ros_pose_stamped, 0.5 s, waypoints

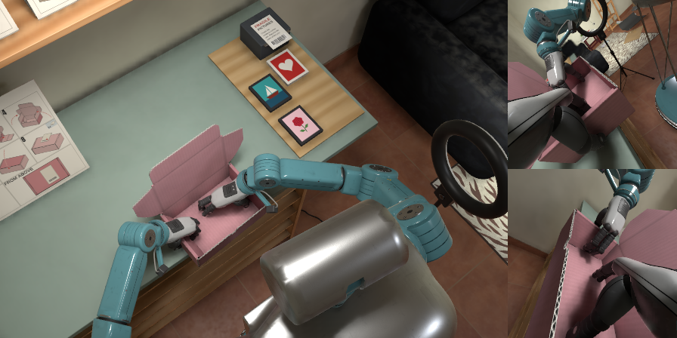R 454 -39 835, 6 0 -100, 43 90 3, 96, tips 16 -11 122, 21 105 125, 4 106 126. L 438 103 846, 0 3 -100, -7 100 3, 26, tips 16 -28 123, 21 -68 124, 4 -69 124. Base. Camera 10 235 2191, 33 -27 -90, -60 -80 3
right_pose: {position: {x: 0.4536, y: -0.0386, z: 0.8353}, orientation: {x: 0.223, y: 0.974, z: 0.007, w: 0.032}}
right_gripper: {position: 0.0960}
right_thumb: {thumb_x: 0.0155, thumb_y: -0.0109, thumb_z: 0.1224}
right_index: {index_x: 0.0209, index_y: 0.1045, index_z: 0.1246}
right_middle: {middle_x: 0.0042, middle_y: 0.1064, middle_z: 0.1258}
left_pose: {position: {x: 0.4379, y: 0.1035, z: 0.8457}, orientation: {x: -0.036, y: 0.999, z: 0.014, w: 0.001}}
left_gripper: {position: 0.0258}
left_thumb: {thumb_x: 0.0160, thumb_y: -0.0277, thumb_z: 0.1232}
left_index: {index_x: 0.0208, index_y: -0.0682, index_z: 0.1244}
left_middle: {middle_x: 0.0043, middle_y: -0.0689, middle_z: 0.1243}
base: {forward: 0.0000, left: 0.0000, turn_left: 0.000}

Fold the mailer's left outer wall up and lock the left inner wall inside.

right_pose: {position: {x: 0.4504, y: -0.0399, z: 0.8232}, orientation: {x: 0.224, y: 0.974, z: 0.003, w: 0.026}}
right_gripper: {position: 0.0861}
right_thumb: {thumb_x: 0.0191, thumb_y: -0.0067, thumb_z: 0.1236}
right_index: {index_x: 0.0209, index_y: 0.1057, index_z: 0.1245}
right_middle: {middle_x: 0.0052, middle_y: 0.1034, middle_z: 0.1258}
left_pose: {position: {x: 0.4390, y: 0.1031, z: 0.8453}, orientation: {x: -0.036, y: 0.999, z: 0.001, w: 0.001}}
left_gripper: {position: 0.0076}
left_thumb: {thumb_x: 0.0162, thumb_y: -0.0439, thumb_z: 0.1194}
left_index: {index_x: 0.0211, index_y: -0.0572, index_z: 0.1217}
left_middle: {middle_x: 0.0043, middle_y: -0.0619, middle_z: 0.1230}
base: {forward: -0.0001, left: -0.0007, turn_left: 0.000}
